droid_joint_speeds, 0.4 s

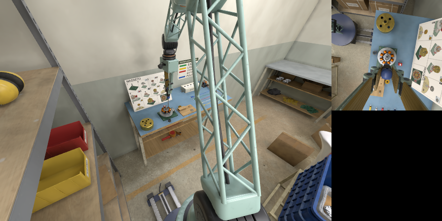R joints 19 33 94 0 52 70, 780 -260 260, 0 0 -100, 100 1 0, 31. Torso joints 165. Base. Camera 54 169 745, 67 -37 -64, -49 -87 0

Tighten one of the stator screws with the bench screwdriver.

[0.00, 0.00, 0.01, 0.00, 0.00, -1.51, 0.99, 0.000, 0.000, 0.000, 0.000]
